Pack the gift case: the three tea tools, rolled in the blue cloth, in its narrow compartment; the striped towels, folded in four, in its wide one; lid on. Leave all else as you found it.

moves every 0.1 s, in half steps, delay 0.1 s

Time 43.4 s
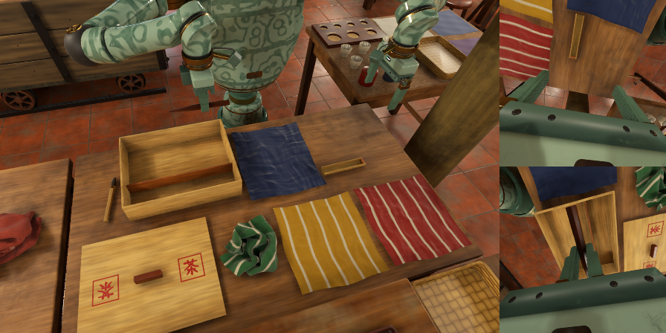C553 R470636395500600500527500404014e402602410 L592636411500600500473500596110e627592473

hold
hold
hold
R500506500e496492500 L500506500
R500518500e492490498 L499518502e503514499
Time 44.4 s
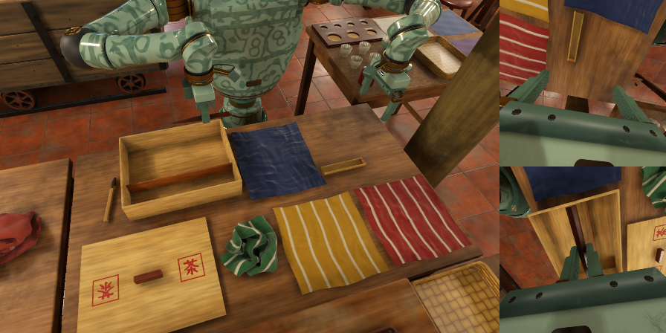C553 R470646395500600500527500404014e399603409 L592647411500600501473499596110e628600472

R500534500e496524494 L499534502e506534496
R499534502e496524494 L499534502e508534497
R499536502e497528492 L499536502e508536497
R499538502e497528492 L499536502e508538497
R499530502e497522492 L501530503e508534497
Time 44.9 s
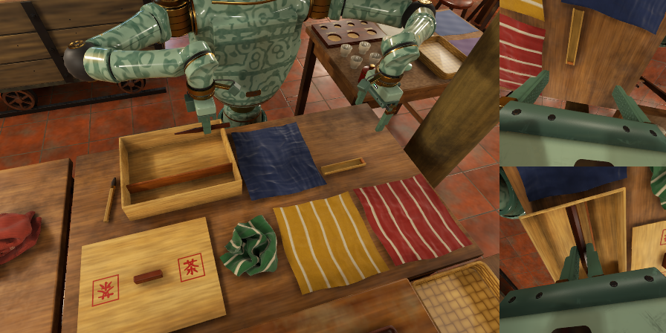C553 R469658395500600500527500404014e398611407 L592658411499600501473499596110e630610471

R499514502e498510495 L501514503498500499500e507522499
hold
hold
hold
hold
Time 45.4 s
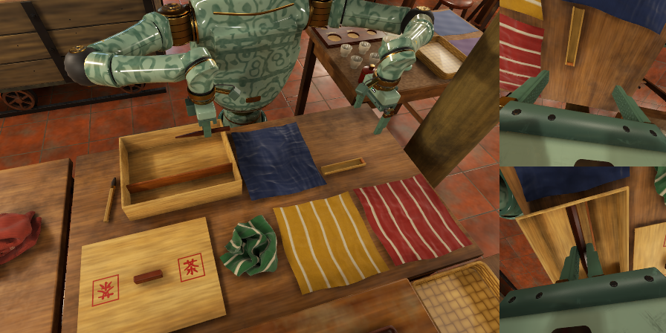C553 R469661395500600500527500404014e398613406 L592661411500600500473500596110e631615471

R500500500
L496514495500500500490
L490538488
L488556480500500500490
L487560478
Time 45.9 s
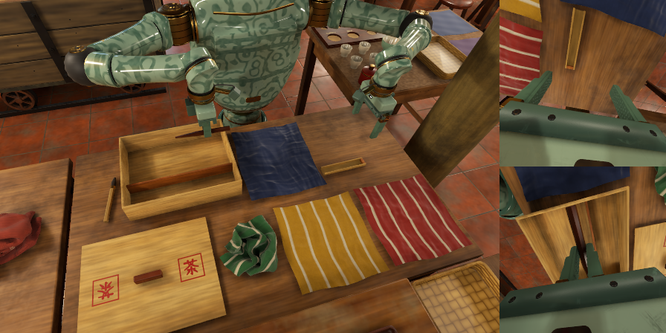C553 R469661395500600500527500404014e398613406 L591667409500600500473500596090e630617469

L484560478500498500490
L486560479
L486560479498498499490
L486558479
L486558479498500499490
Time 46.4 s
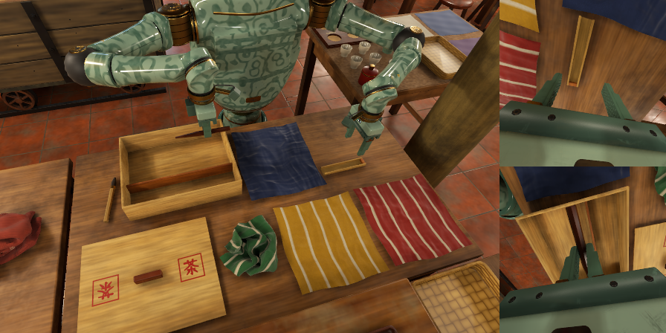C553 R469661395500600500527500404014e398613406 L587682403500600501472499596070e627627463

L485560477
L489546483
L495520493
L500502500499498502500
hold
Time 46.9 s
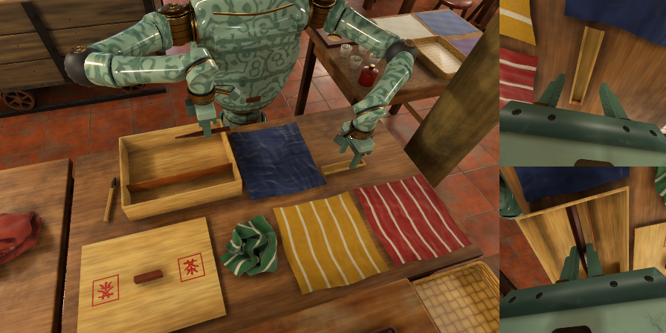C553 R469661395500600500527500404014e398613406 L584695398500600500472500596060e623634458

L499498502500500500500
L499506502500500500497
L499518502
L502528501500500500497
L500530500
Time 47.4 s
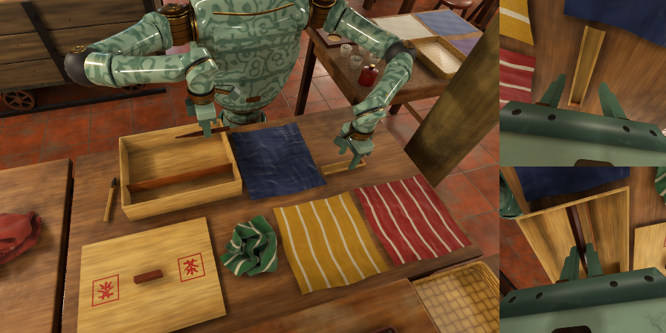C553 R469661395500600500527500404014e398613406 L584697399500600500471500596057e623635459

L499530502498500499497
L499530502
L499522502
L499510502
hold
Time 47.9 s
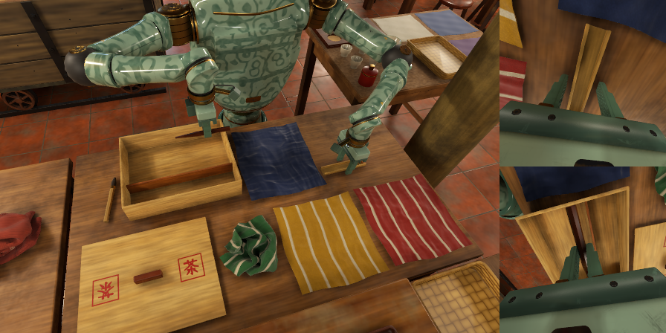C553 R469661395500600500527500404014e398613406 L584705399500600500471500596050e622639459

hold
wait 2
L502498501500500500495
hold
L500500500500500500495
hold
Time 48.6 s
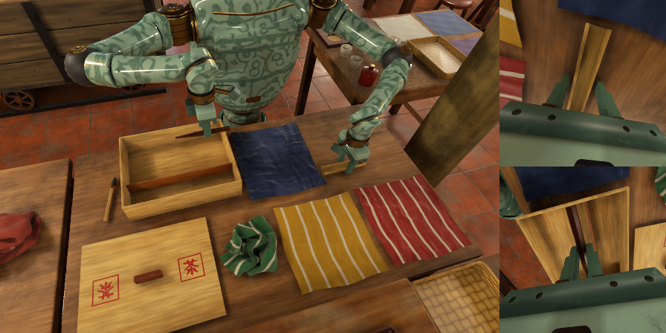C553 R469661395500600500527500404014e398613406 L584705399500600500471500596040e622639459

L499498502500500500495
L499498502
L500500500500500500495
L500500500
L499500502500500500495
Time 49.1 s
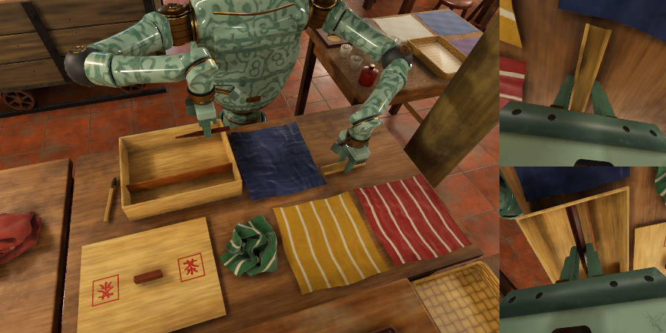C553 R469661395500600500527500404014e398613406 L584705399500600500471500596031e622639459

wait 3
L492480503
L483462503500502500500
L480454503
L475458505
L453474505501502503500
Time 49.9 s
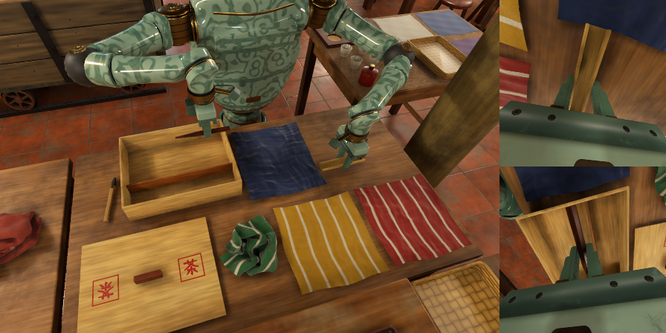C553 R469661395500600500527500404014e398613406 L581699399500600500472500596031e622636458

L428492504
L419498501
L416498502
L417498505
L417500505500502500500
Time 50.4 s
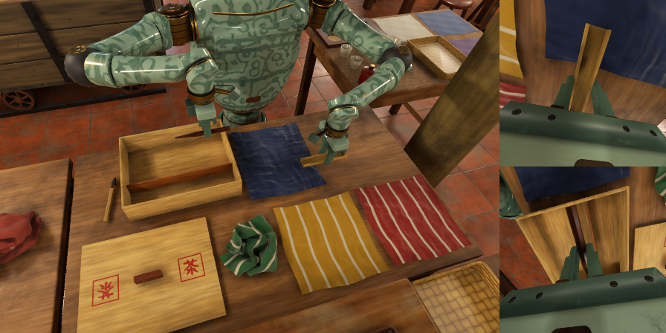C553 R469661395500600500527500404014e398613406 L563696400500600500472500596031e615635449

L418500503
L418498503
L419498504
L424500504
L443512502
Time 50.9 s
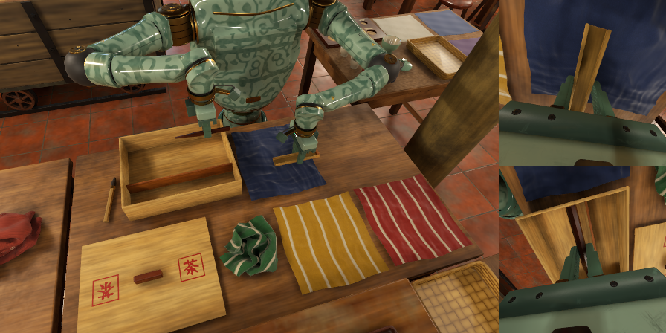C553 R469661395500600500527500404014e398613406 L542696400500600500473500596031e601635438

L465524502
L477528502
L479526501
L486514502
hold
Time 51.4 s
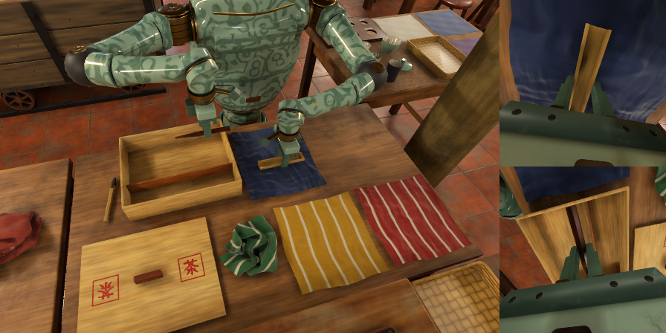C553 R469661395500600500527500404014e398613406 L529702400500600500473500596031e592639434

hold
hold
hold
hold
L502502501
L502506501
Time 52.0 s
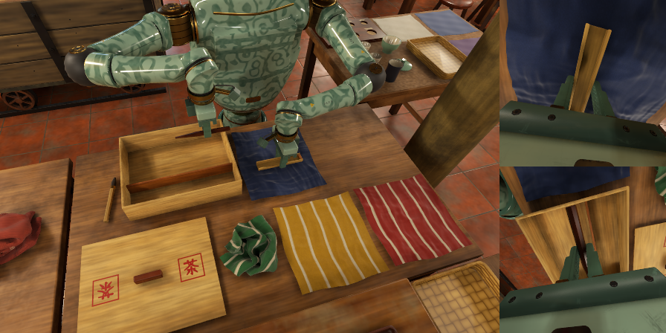C553 R469661395500600500527500404014e398613406 L529702401500600500473500596031e592639434

L499506502
L499506502
L499506502
L500506500
L500506500
